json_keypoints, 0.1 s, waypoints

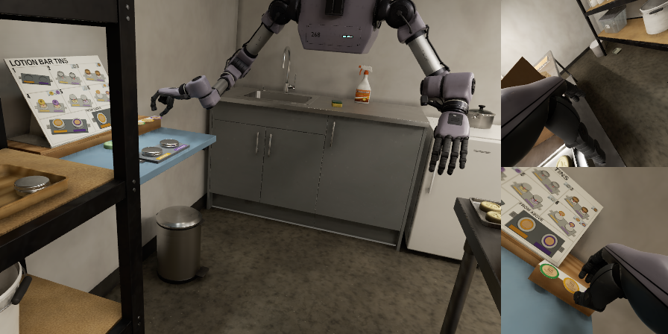R 303 -645 100, 6 -48 -87, 12 -87 48, 25, tips 15 26 124, 22 66 125, 5 66 125, -11 40 66, -27 38 59. L 473 425 138, 0 0 -100, -100 0 0, 96, tips 15 12 123, 26 -105 124, 5 -106 125, -16 -106 122, -40 -102 103. Base. Camera 1556 363 424, -86 -39 -33, -43 90 7
{"right": {"points": [295.7, -587.2, 204.6, 300.3, -625.4, 88.8, 305.6, -664.3, 110.5], "thumb": [15.2, 26.3, 124.0], "index": [22.2, 66.0, 124.9], "middle": [5.0, 66.2, 124.9], "ring": [-11.3, 39.9, 65.6], "little": [-27.1, 37.7, 59.1]}, "left": {"points": [472.6, 424.7, 257.8, 414.6, 424.7, 137.8, 530.6, 424.7, 137.9], "thumb": [15.0, 12.0, 123.1], "index": [25.9, -105.4, 124.4], "middle": [5.0, -106.2, 125.3], "ring": [-16.1, -106.4, 121.7], "little": [-39.7, -102.0, 103.2]}, "base": [0.0, 0.0, 0.000]}

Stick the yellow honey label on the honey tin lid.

{"right": {"points": [294.9, -589.3, 204.6, 299.1, -628.0, 88.8, 304.3, -667.9, 111.5], "thumb": [15.2, 26.3, 125.0], "index": [22.4, 67.0, 125.4], "middle": [5.0, 67.1, 125.4], "ring": [-11.3, 39.9, 66.6], "little": [-27.1, 37.7, 60.1]}, "left": {"points": [472.7, 424.8, 258.0, 414.7, 424.7, 138.0, 530.7, 424.8, 138.0]}, "base": [-0.7, 0.3, 0.000]}
